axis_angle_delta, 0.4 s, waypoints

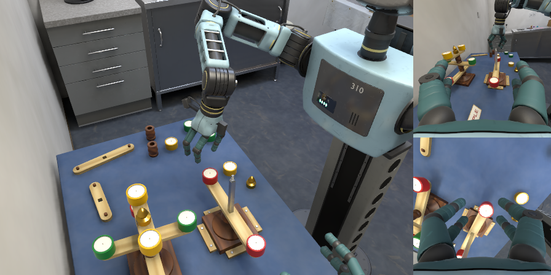R 468 -146 192, 17 -10 -98, -93 -34 -12, 54, tips 19 -35 131, 19 35 131, -19 35 131, -19 -35 131. L 497 278 259, 16 -99 -7, -98 -15 -13, 112, tips 19 66 131, 19 -66 131, -19 -66 131, -19 66 131. Base. Camera 802 441 808, -39 -65 -65, -85 52 -1

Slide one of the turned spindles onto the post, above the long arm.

right position: 0.6 -10.6 -2.2; rotation: -0.34 -0.31 0.89 28.9; gripper: 5.4; thumb: 0.0 0.0 0.0; index: 0.0 0.0 0.0; middle: 0.0 0.1 0.0; ring: 0.0 0.0 0.0
left position: 0.0 0.0 0.0; rotation: 0.94 -0.33 0.12 0.1
base: 0.0 0.0 0.0
